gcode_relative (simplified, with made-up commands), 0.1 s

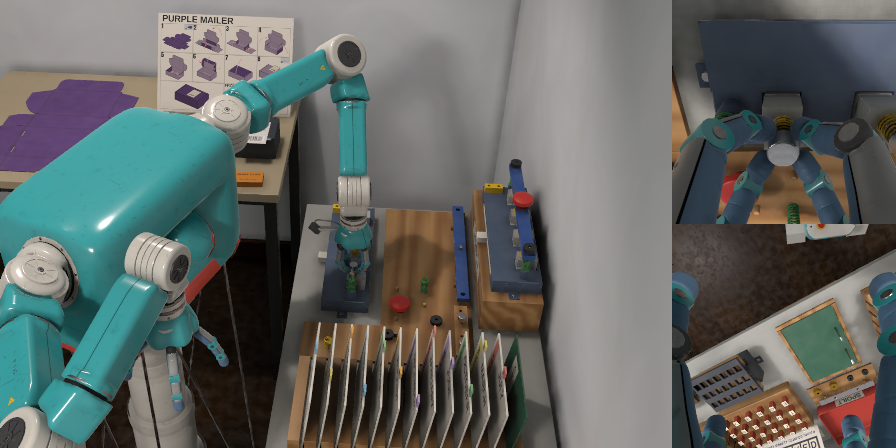R 282 -248 401, 0 0 -100, 79 62 0, 126, tips 0 -73 123, 72 0 123, 0 72 123, -72 0 123. L 266 420 83, 1 2 -100, -93 38 0, 19, tips 0 15 124, 16 0 123, 0 -18 123, -17 0 123. Base. Camera 896 -935 1388, -35 70 -62, 89 45 1

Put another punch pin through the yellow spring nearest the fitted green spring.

T2 G91 G1 X0.0 Y0.0 Z0.0 A0.0 B0.0 C0.0 S30.8
T2 M100 (thumb) 0.0 2.2 0.0
T2 M100 (middle) 0.0 -0.9 -0.1
